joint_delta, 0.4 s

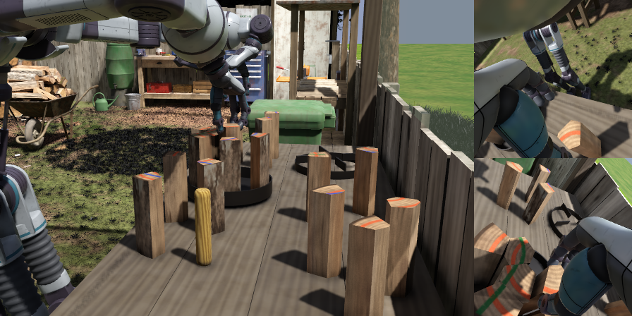R joints 107 30 -109 116 61 -46 50, 571 98 1073, 0 -1 -100, 64 77 0, 45, tips 22 22 153, 31 87 154, 5 89 154. L joints 87 62 -76 76 114 -114 -122, 597 503 1116, 1 0 -100, 79 61 0, 91, tips 22 -2 153, 30 -113 154, 6 -114 154. Torso joints 559. Base. Camera 563 -1286 1344, 2 97 -26, 100 -2 -1

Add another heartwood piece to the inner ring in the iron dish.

R494509499515486495510485t503536491i499477494m501487496 L500500500500500500500501t500500500m500500500 B500500500
